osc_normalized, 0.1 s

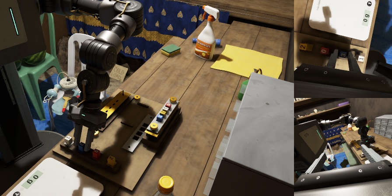R 364 -262 332, -4 98 -20, 100 3 -2, 110. L 556 9 53, 10 -40 -91, -97 -23 0, 32. Camera 1031 -273 655, -49 62 -61, 76 65 5

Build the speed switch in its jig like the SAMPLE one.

[0.000, 0.000, 0.000, 0.000, 0.000, 0.000, -1.00, 0.000, 0.000, 0.000, 0.000, 0.000, 0.000, 0.95]
